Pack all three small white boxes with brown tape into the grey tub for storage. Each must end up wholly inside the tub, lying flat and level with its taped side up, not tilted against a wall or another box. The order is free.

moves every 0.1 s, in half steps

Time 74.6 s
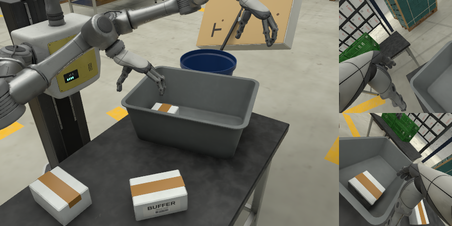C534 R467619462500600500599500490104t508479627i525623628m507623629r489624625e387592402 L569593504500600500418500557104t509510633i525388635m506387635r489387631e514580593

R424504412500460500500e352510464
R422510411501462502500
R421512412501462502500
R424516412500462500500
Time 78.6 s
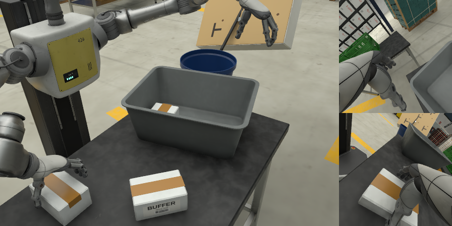C534 R412661396500600500561500579104t508479627i525623628m507623629r489624625e318599403 L569593504500600500418500557104t509510633i525388635m506387635r489387631e514580593

Rt501505503i500495503m500495503r500495503
Rt501508505i500492505m500492505r500492505
Rt501508505i500490506m500490506r500490505
Rt500504502i500489505m500489504r500489504
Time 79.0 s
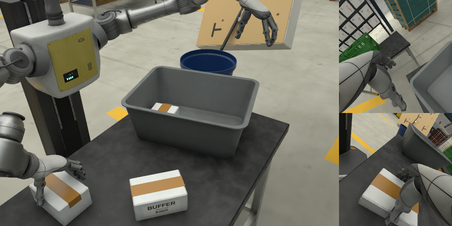C534 R411661396500600500561500579104t508486632i525615634m506614635r489615630e318599403 L569593504500600500418500557104t509510633i525388635m506387635r489387631e514580593

Rt500499499i500488503m500488502r500489502
Ri500489501m500488500r500490501
Rt499489495i500501500m500489500r500490500
Rt499498498i500493500m500494500r500490500
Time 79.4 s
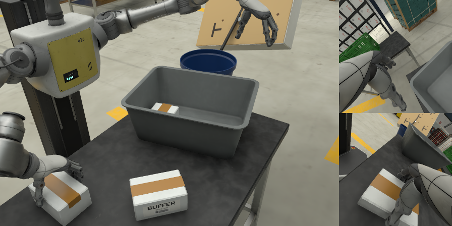C534 R412661396500600500561500579104t508481629i525607636m506601635r489602631e318599403 L569593504500600500418500557104t509510633i525388635m506387635r489387631e514580593

R498498501t499507501i500490500m500494500r500492500
Rt500517503i499484500m500494499r500498500
Rt500516503i499490500m500495500r500498500
Rt499514503i499489500m500493500r500496500
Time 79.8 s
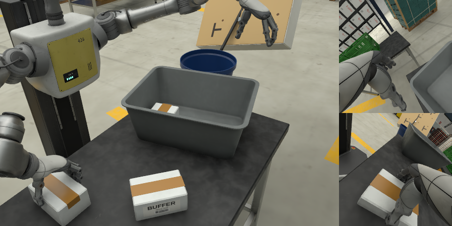C534 R411661396500600500561500579094t509489631i525599636m506600635r489599631e318599403 L569593504500600500418500557104t509510633i525388635m506387635r489387631e514580593

Rt498511502m500491500
Rt498509501i500487500m500490499
Rt498509501
Rt498509500
R498496501t497509500
R498486501t497509500
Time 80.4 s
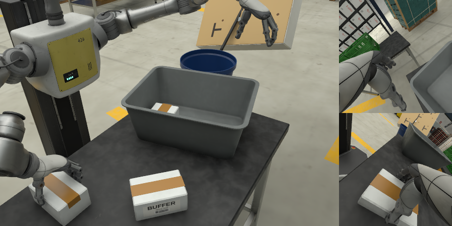C534 R411661396500600500561501579093t509490632i525599635m507599635r489599631e318599403 L569593504500600500418500557104t509510633i525388635m506387635r489387631e514580593

R500468503t497508501
R500446503t497508501
R500426503t497509501
R500406503t497509501
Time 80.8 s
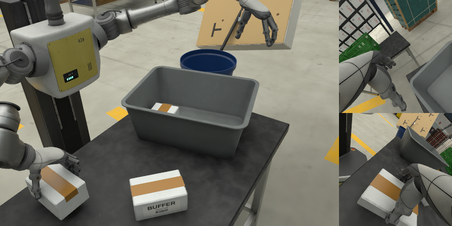C534 R411652396500600500561500579093t509489632i525599635m507599635r489599631e317595404 L569593504500600500418500557104t509510633i525388635m507387635r489387631e514580593

R500394503t496509501e508470501
R502386506t496509501
R511386514500502500500t496509500
R533402532500510500500t496509500
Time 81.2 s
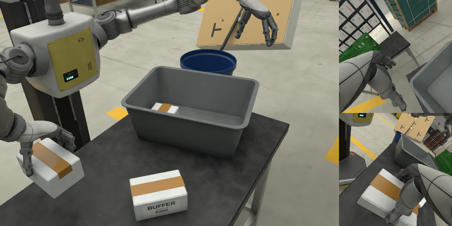C534 R412629397500600500562500579093t509489632i525599635m507599635r489599631e319589404 L569593504500600500418500557104t509510633i525388635m507387635r489387631e514580593

R558422554500518500500t496508500
R574442569500524500500t496508501r500495500
R580456577502528499500t496508501
R583468580502532499500t495508501m500492500e558504483
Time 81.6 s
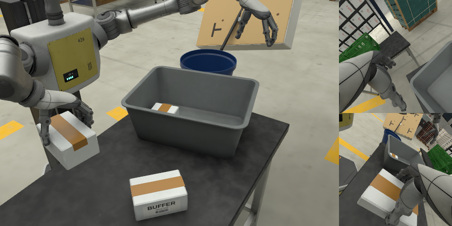C534 R426617409499600500574501568094t509488631i525598635m507599635r489599631e328589401 L569593504500600500418500557104t509510633i525388635m506387635r489387631e514580593

R586476580500532497500t495509501e563502483
R586480580500532497500t495508501e573506483
R587482582500532497500t495508500e584506485
R587486582499532498500t495508500e593500488
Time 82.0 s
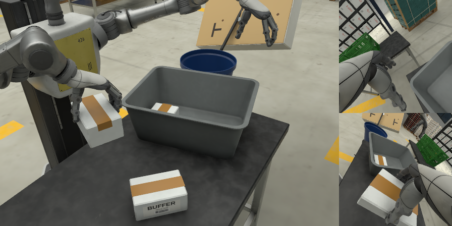C534 R444613425499600500587501549094t509488632i525598635m507599636r489599631e342590398 L569593504500600500418500557104t509510633i525388635m507387635r489387631e514580593

R587490582499532498500t495508500
R585492583500532497500t495508500
R585492583500532497500t495508500
R587494582500532497500t495508500
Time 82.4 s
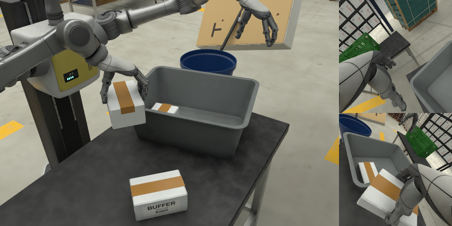C534 R462611442499600500596501527093t509489631i525598635m507598636r489598631e364589397 L569593504500600500418500557104t509510633i525388635m507387635r489387631e514580593

R586496580500532497500t495508501r500495500
R586498580499532498500t495508501
R586498580499532498500t495508501
R587498582499532498500t495509501
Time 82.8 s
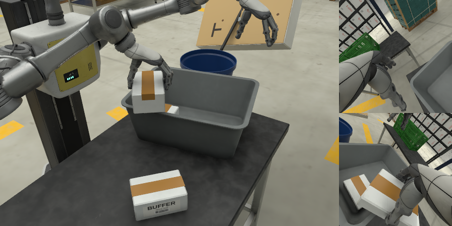C534 R480610459499600500600501504094t509488631i525598635m507598636r489598631e389587404 L569593504500600500418500557104t509510633i525388635m507387635r489387631e514580593

R586500580499534498500t495509500
R586502580499532498500t495509500
R584502579499532498500t495509500e606482577
R584502579499532498500t495508501e599480585
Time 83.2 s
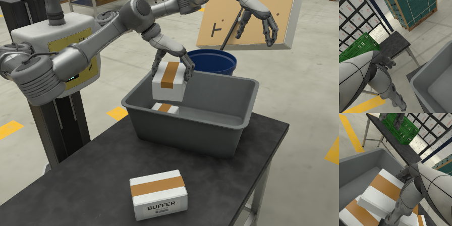C534 R499611475499600500598501481093t509488631i525598635m507598636r489598631e413583418 L569593504500600500418500557104t509510633i525388635m506387635r489387631e514580593

R583502577499530498500t495508501
R576502570500522497500t495509501
R564502559500514497500t495509501
R548502541499508498500t495509501
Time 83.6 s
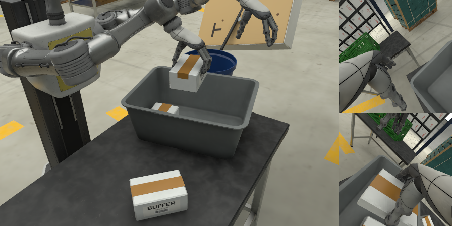C534 R515611490499600501593501464093t509488631i525598635m507598636r489598631e429580436 L569593504500600500418500557104t509510633i525388635m506387635r489387631e514580593

R531502527t495509501
R515500513t495509500
Rt495509500
Rt495509500
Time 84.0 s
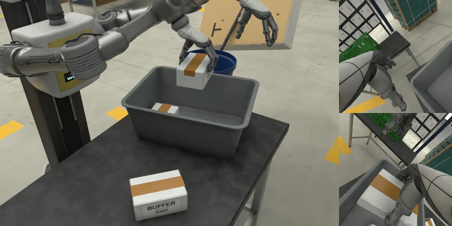C534 R520612494499600500593501463093t509488631i525598635m507598636r489598631e433580441 L569593504500600500418500557104t509510633i525388635m506387635r489387631e514580593

Rt495509501
Rt495509501
Rt495509501
R496496498t495509501
R495496497t495509501
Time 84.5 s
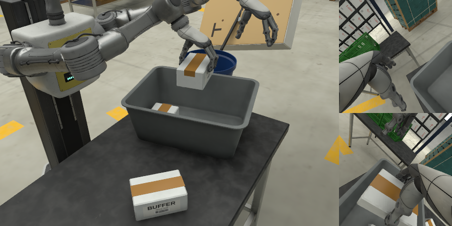C534 R520612494500600500593500463093t509488631i525598635m507598636r489598631e433580441 L569593504500600500418500557104t509510633i525388635m506387635r489387631e514580593

Rt495509501
Rt495509501
Rt495509500
Rt495509500
R494504499t495509500
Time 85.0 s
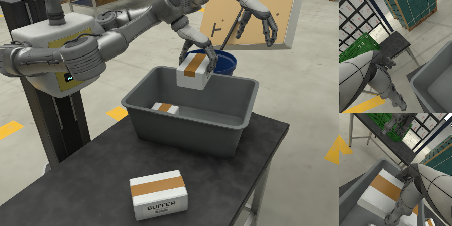C534 R520612494500600500593500463093t509488631i525598635m507598636r489598631e433580441 L569593504500600500418500557104t509510633i525388635m507387635r489387631e514580593

R494520499t495509501
R496542498t495509501
R497564500t495509501
R497580500t495509501e501544489
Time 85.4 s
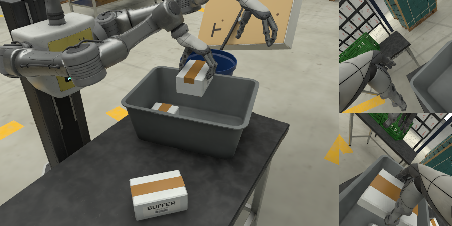C534 R519621494500600500593500463093t509488631i525598635m507598636r489598631e433585439 L569593504500600500418500557104t509510633i525388635m506387635r489387631e514580593

R496586501t495509501
R494584499t496509501r501496500
R496578501t496509500
R497572500t496509500
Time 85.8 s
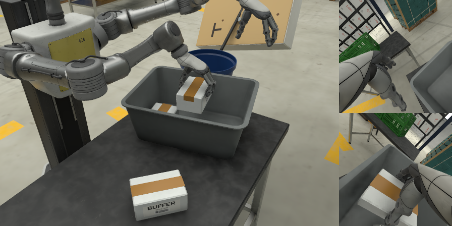C534 R519639494500600500593500463093t509488631i525598635m507598636r490598631e434596437 L569593504500600500418500557104t509510633i525388635m507387635r489387631e514580593

R497564500t496509500
R497556500t496509501
R496548501t496509501
R496542501t496509501e501528502
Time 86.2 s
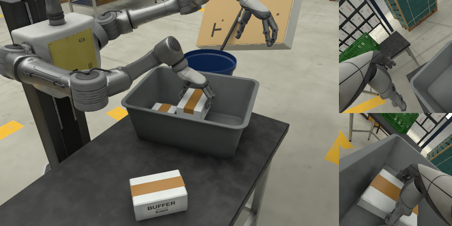C534 R519652494500600500593500463093t509488631i525598635m507598636r490598631e434604437 L569593504500600500418500557104t509510633i525388635m506387635r489387631e514580593

R497534500t496509501e501518502
R497528500t496509501
R497520500t496509501
R497512500t498504501i499494501m500496500r500498500
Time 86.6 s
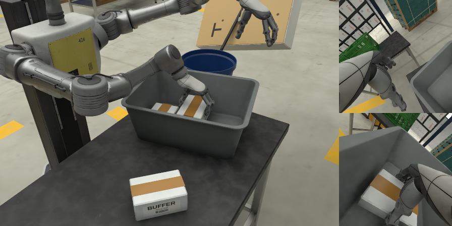C534 R519659494500600500593500463093t509488631i525598635m507598636r490598631e434608437 L569593504500600500418500557104t509510633i525388635m506387635r489387631e514580593

R497504500t500500499i500499500m500499500r500499500
Rt500500499i500501500m500501500r500501500
Rt500500499
Rt500500499i500501500m500501500r500501500
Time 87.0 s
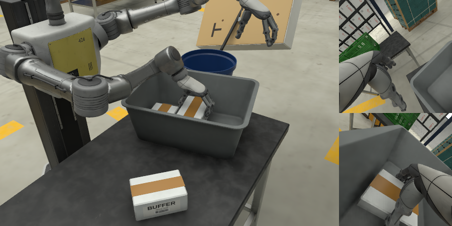C534 R519660494500600500593500463097t508486630i525600635m507600636r490600631e434608437 L569593504500600500418500557104t509510633i525388635m506387635r489387631e514580593

Rt500499500i500501500m500501500r500501500
Rt499495498i500505500m500505500r500505500
Rt499492497i499507501m500510500r500510500
Ri500512499m500512499r499512500
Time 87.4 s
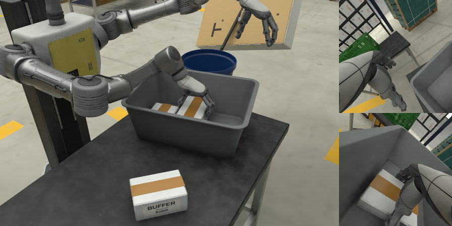C534 R519660494500600500593500463104t508481628i525605636m507605636r490605631e434608437 L569593504500600500418500557104t509510633i525388635m506387635r489387631e514580593

Rt500497499i500510498m500511498r499512498
Rt500501500i500507497
Rt500502501
Rt500503501r500501500
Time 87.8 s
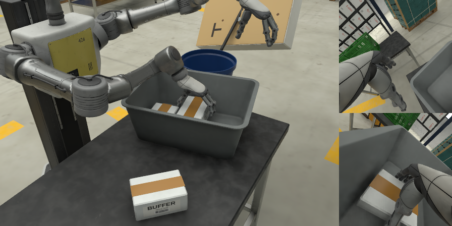C534 R519660494500600500593500463104t508479627i525615634m507615634r489616629e434608437 L569593504500600500418500557104t509510633i525388635m506387635r489387631e514580593

Rt500503501m499500500
Rt500503501
Rt500503502
hold
Rt500503502
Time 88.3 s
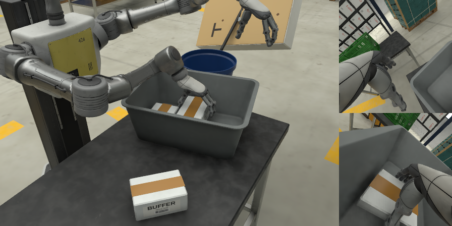C534 R519660494500600500593500463104t508483629i525616633m506616634r489617630e434608437 L569593504500600500418500557104t509510633i525388635m506387635r489387631e514580593

R497486500
R497470500t500502501
R497448500t500502501
R497426500t500501500i500501499m500502499r500501499
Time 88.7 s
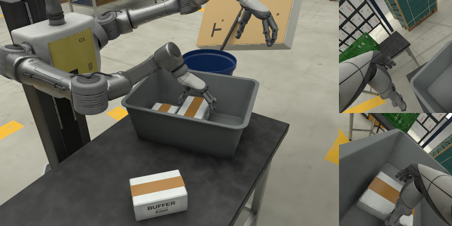C534 R519654494500600500593500463104t508485631i525616633m506616634r489617630e434605437 L569593504500600500418500557104t509510633i525388635m506387635r489387631e514580593

R496406495t500496497i500505497m500505497r500505497e498440501
R494392492500502500500t499493496i500507496m500508495r500507495
R487392470500508500500m500506496
R478406443500516500500
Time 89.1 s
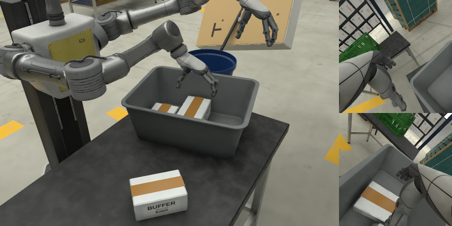C534 R518634491500600500592500461104t508480627i525622629m506623630r489623625e432593436 L569593504500600500418500557104t509510633i525388635m506387635r489387631e514580593

R470428417500522500500
R463448402500526500500
R462462393500528500500e451478450
R460474391500530500500
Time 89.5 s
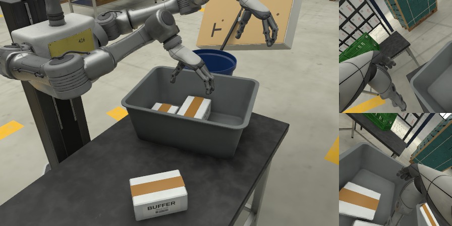C534 R512622472500600500584500445104t508479627i525622629m506623629r489624625e423586427 L569593504500600500418500557104t509510633i525388635m507387635r489387631e514580593

R459484390498530501500
R459494390498528501500
R460500387498528501500
R460504387500530500500e449504461
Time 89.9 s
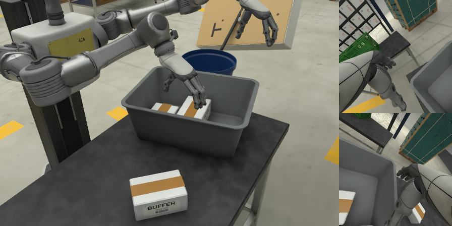C534 R504620449500600500571500429104t508479627i525622629m506623629r489624625e412586417 L569593504500600500418500557104t509510633i525388635m506387635r489387631e514580593

R459510390500530500500e449504464
R460514391498528501500
R460524391498528501500
R462530393500530500500
